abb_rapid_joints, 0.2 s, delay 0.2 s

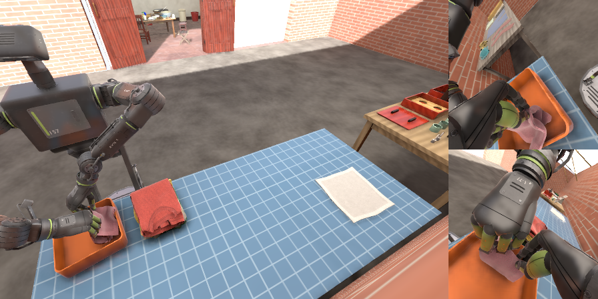R joints 77 26 -88 76 121 -59 -58, 481 -2 892, -12 14 -98, -9 98 15, 1, tips 16 35 124, 22 52 126, 3 52 126, -13 47 122, -28 49 110. L joints 108 22 -125 112 88 -27 3, 397 -6 894, 9 10 -99, -10 99 9, 1, tips 12 -37 125, 20 -52 126, 5 -53 126, -13 -49 122, -28 -49 109. Torso joints 408. Base. Camera 1025 248 1607, -65 35 -68, 48 88 0
T_ROB_R: MoveAbsJ [77.2,26.2,-88.0,75.9,121.4,-58.8,-58.0], vmax, fine, tool0;
T_ROB_R: g_MoveTo 1.5;
T_ROB_R: Set_thumb [16.4,35.3,124.5];
T_ROB_R: Set_index [21.5,51.8,126.1];
T_ROB_R: Set_middle [3.3,51.6,125.8];
T_ROB_R: Set_ring [-12.9,46.9,122.0];
T_ROB_R: Set_little [-27.8,48.9,109.6];
T_ROB_L: MoveAbsJ [108.1,22.4,-124.7,111.9,88.1,-27.1,2.6], vmax, fine, tool0;
T_ROB_L: g_MoveTo 0.6;
T_ROB_L: Set_thumb [12.4,-37.0,124.6];
T_ROB_L: Set_index [20.0,-52.0,125.6];
T_ROB_L: Set_middle [5.1,-53.1,126.3];
T_ROB_L: Set_ring [-13.5,-49.0,122.3];
T_ROB_L: Set_little [-27.6,-48.8,109.3];
Set_torso [407.5];
Set_base [0.0,0.0,0.0];

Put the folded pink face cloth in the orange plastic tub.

T_ROB_R: MoveAbsJ [75.8,27.3,-87.0,75.4,122.1,-59.3,-60.2], vmax, fine, tool0;
T_ROB_R: g_MoveTo 0.0;
T_ROB_R: Set_thumb [19.4,67.3,109.0];
T_ROB_R: Set_index [19.1,30.1,116.2];
T_ROB_R: Set_middle [4.7,41.9,120.4];
T_ROB_R: Set_ring [-12.9,47.6,121.9];
T_ROB_R: Set_little [-27.8,48.8,109.6];
T_ROB_L: MoveAbsJ [107.1,20.4,-124.4,110.3,88.0,-27.4,3.2], vmax, fine, tool0;
T_ROB_L: g_MoveTo 0.0;
T_ROB_L: Set_thumb [19.2,-70.0,109.0];
T_ROB_L: Set_index [19.0,-35.0,117.2];
T_ROB_L: Set_middle [5.1,-42.5,121.0];
T_ROB_L: Set_ring [-12.8,-46.5,121.3];
T_ROB_L: Set_little [-27.5,-49.3,109.2];
Set_base [-0.1,0.2,0.0];
